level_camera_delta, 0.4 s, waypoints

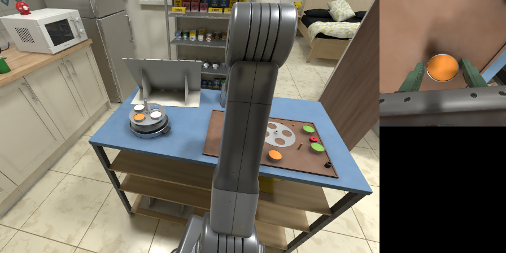R 214 586 555, 0 100 0, 38 0 -93, 66. Base. Camera 616, 0 66 75, 100 0 0

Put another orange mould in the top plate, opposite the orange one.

R500500500500500500463 B500499500
